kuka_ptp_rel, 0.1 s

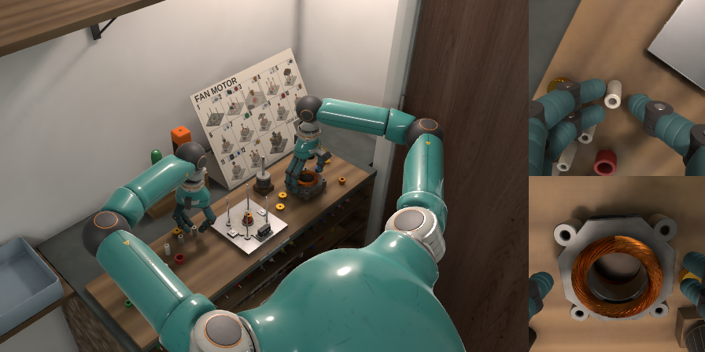R joints 102 79 -64 95 95 -93 -60, 544 -311 60, 0 -1 -100, -18 98 -1, 103, tips 0 -60 145, 12 59 147, -12 60 147. L joints 121 44 -82 84 -84 87 -72, 559 47 49, 4 4 -100, -75 -66 -5, 18, tips 0 18 145, 12 -17 147, -12 -17 146. Torso joints 369. Base. Camera -371 440 1046, 64 -42 -64, -56 -83 -1

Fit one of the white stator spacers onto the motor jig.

R: PTP_REL {A1 -0.25, A2 -0.05, A3 -0.04, A4 0.09, A5 -0.14, A6 0.25, A7 0.06}
R: GRIP(92.0)
R: SET_index({index_x 0.0, index_y -1.5, index_z 0.0})
L: PTP_REL {A1 -0.12, A2 -0.09, A3 -0.06, A4 -0.05, A5 -0.11, A6 -0.12, A7 0.02}
L: GRIP(9.3)
L: SET_middle({middle_x 0.0, middle_y 1.4, middle_z 0.1})
